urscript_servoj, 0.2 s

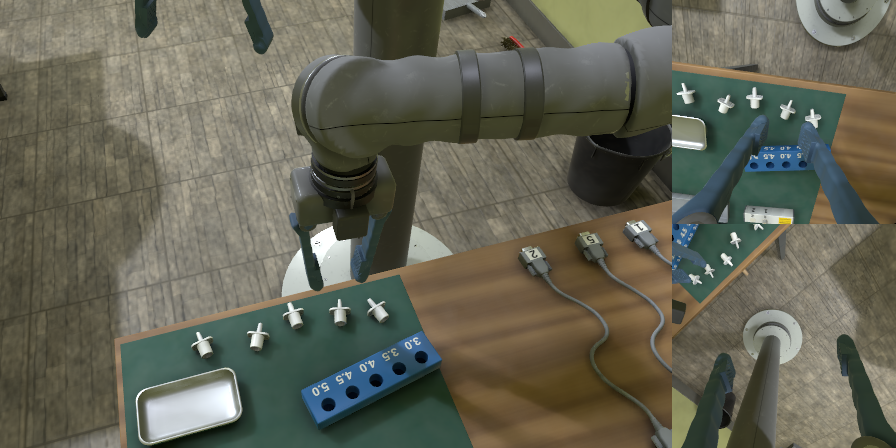R joints 107 37 -84 119 -111 120 -145, 400 -115 310, 0 0 -100, 14 -99 0, 124. L joints 86 30 -94 100 -126 99 -105, 519 90 106, 3 -4 -100, -58 82 -4, 38. Camera 892 239 694, -58 -23 -78, -36 93 -1
servoj([1.8609, 0.6516, -1.4624, 2.0827, -1.9456, 2.1017, -2.5289]) # right
rq_move(0) # right
servoj([1.4945, 0.5310, -1.6337, 1.7491, -2.1964, 1.7308, -1.8337]) # left
rq_move(177) # left

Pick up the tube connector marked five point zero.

servoj([1.8601, 0.6524, -1.4614, 2.0832, -1.9450, 2.1009, -2.5285]) # right
servoj([1.4106, 0.4270, -1.6314, 1.6170, -2.2540, 1.6692, -1.6937]) # left
